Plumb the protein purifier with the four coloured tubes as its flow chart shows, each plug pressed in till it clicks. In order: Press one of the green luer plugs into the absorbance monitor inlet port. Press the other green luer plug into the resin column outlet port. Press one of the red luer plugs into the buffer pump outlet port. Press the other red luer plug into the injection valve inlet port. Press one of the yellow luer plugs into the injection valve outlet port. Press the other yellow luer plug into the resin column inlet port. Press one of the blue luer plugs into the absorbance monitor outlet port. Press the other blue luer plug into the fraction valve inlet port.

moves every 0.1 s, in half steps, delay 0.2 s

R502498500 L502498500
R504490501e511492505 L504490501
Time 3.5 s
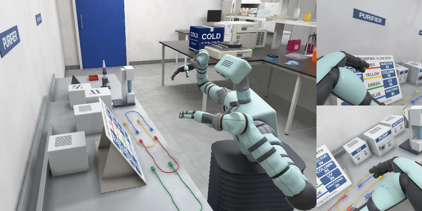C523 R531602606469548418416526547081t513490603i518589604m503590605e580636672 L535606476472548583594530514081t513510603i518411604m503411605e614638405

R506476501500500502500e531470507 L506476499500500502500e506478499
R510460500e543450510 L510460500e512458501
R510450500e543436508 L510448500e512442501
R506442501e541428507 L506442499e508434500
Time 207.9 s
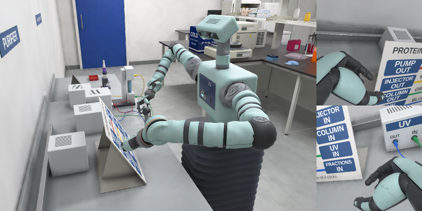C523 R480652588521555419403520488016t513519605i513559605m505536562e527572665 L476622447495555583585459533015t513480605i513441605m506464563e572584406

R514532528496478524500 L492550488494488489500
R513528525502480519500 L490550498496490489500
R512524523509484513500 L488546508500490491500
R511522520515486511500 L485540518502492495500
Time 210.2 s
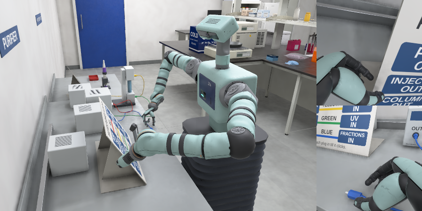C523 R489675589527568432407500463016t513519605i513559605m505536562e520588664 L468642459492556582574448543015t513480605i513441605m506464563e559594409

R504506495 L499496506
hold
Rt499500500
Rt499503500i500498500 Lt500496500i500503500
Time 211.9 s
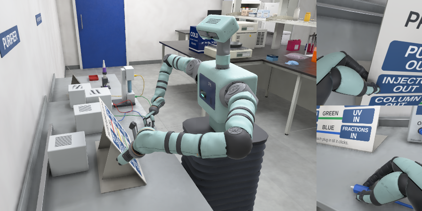C523 R490678587527568432407500463001t514530605i513551606m505536562e520591664 L468642461492556582574448543000t513466605i514454606m506464563e558594409

Rt500516494i502485495m500500497 Li503515494m500500497
Rm500500497 Lm500500497
hold
Lm500500497
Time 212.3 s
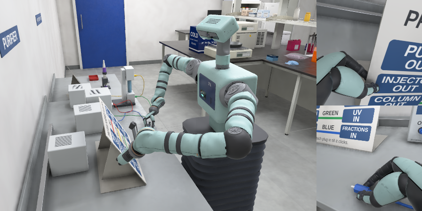C523 R489678587527568432407500463000t514530605i513550605m505536559e520591664 L468642461492556582574448543000t513464604i514454605m506463559e558594409

Rm500500497
hold
Lm500500498
hold
Rm500501498 L499498502
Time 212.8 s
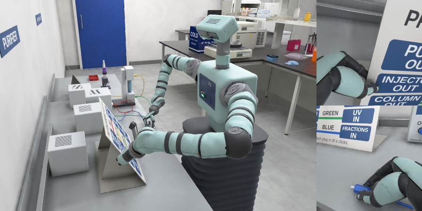C523 R489678587527568432407500463001t514530605i513550605m505536554e520591664 L468642461492556582574448543000t513464604i515454606m506463555e558594409

Lm500499498
hold
hold
R498480510 L503496497
R492460518498500499500 L505496494
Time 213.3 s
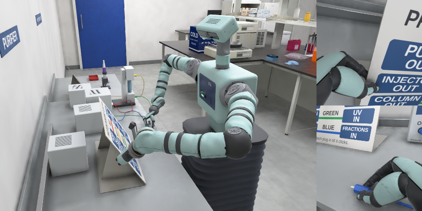C523 R489678587527568432407500463001t514530605i513550605m505537553e520591664 L467642461492556582574448543000t513464604i515455606m506462553e558594410

R484448517493502490500t500512496i502489496 L508496488
R479448508489504482500t501513496i502488496 L509496480
R470456493486506474500t500508497i501492497 L511498470
R462468476488508468500 L513498466
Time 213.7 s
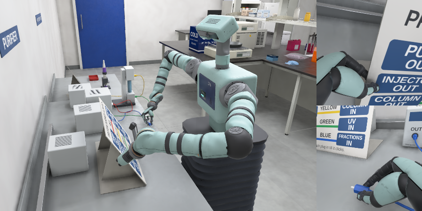C523 R486668590530563428407505464001t513530605i513551606m505537553e521582664 L468642458492556582574448543000t513464604i515454606m506462553e559593409

R458478457493510466500t500508498i501493498 L515498463
R455484440501512465500i501492498m500500501 L517496457t503486495
R461490425509512467500 L520496452
R472494417511516470500t501510497i502490497 L520498447
